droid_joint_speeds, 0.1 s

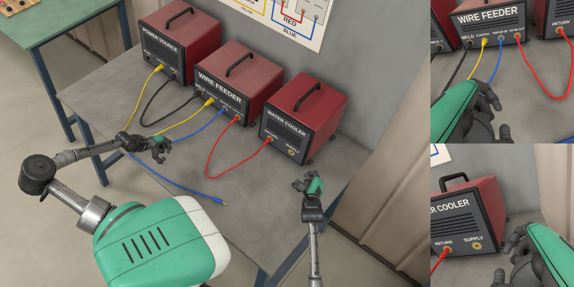R joints 61 29 -48 87 41 -38 73, 692 -15 118, 26 77 -58, 97 -21 15, 14, tips 17 27 106, 17 67 108, 6 44 74, -10 40 66, -22 40 59. L joints 53 122 -61 124 108 -25 31, 416 426 106, 13 -40 -91, -93 -36 2, 12, tips 17 -28 106, 18 -66 108, 7 -44 74, -10 -41 66, -22 -39 59. Torso joints 199. Base. Camera -153 -329 1398, 46 41 -79, 68 -73 2

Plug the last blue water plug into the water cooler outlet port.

[0.00, 0.00, 0.00, 0.00, 0.00, 0.00, 0.00, 0.85, 0.000, 0.000, 0.000, 0.000, 0.000, 0.000, 0.000, 0.000, 0.000, 0.000, 0.000, 0.000, 0.000, 0.000, 0.000, 0.00, 0.00, 0.00, 0.00, 0.00, 0.00, 0.00, 0.87, 0.000, 0.000, 0.000, 0.000, 0.000, 0.000, 0.000, 0.000, 0.000, 0.000, 0.000, 0.000, 0.000, 0.000, 0.000, 0.000, 0.007, -0.261, -0.07]
